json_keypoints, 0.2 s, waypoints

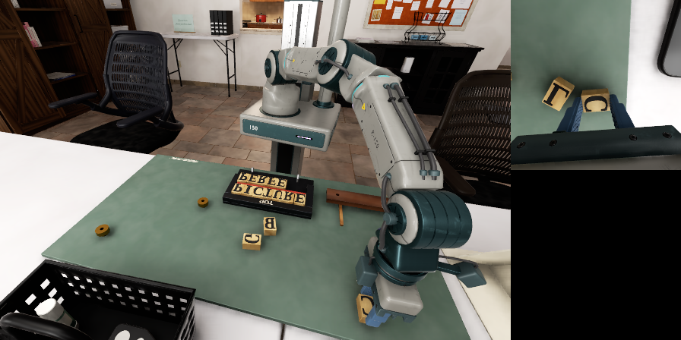R 658 380 40, 0 0 -100, 98 19 0, 41. Base. Camera 927 263 476, -75 -32 -57, -40 92 1
{"arm": {"points": [657.8, 379.7, 160.0, 628.4, 373.7, 39.9, 688.1, 385.4, 40.1]}, "base": [0.0, 0.0, 0.000]}

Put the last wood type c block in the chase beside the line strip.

{"arm": {"points": [657.8, 380.1, 163.3, 647.8, 377.8, 43.3, 668.9, 381.9, 43.3]}}
